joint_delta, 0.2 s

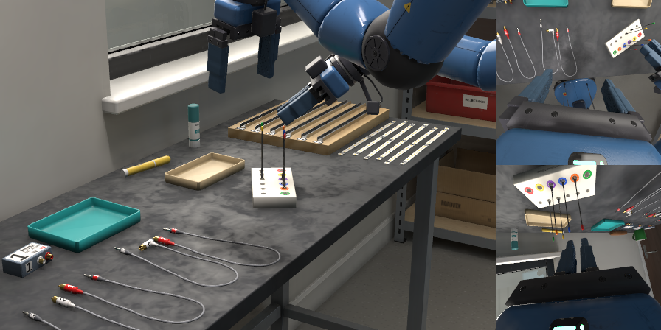R joints 26 -2 96 41 -61 -57, 551 -304 164, 73 28 -63, -36 93 0, 14. L joints -31 29 90 1 -109 -171, 541 -71 288, 14 -11 -98, -39 -92 5, 94. Torso joints 820. Camera 62 1073 582, 36 -87 -33, -93 -38 0

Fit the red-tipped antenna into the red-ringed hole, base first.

R488486507498512505500 L500500499500500500500
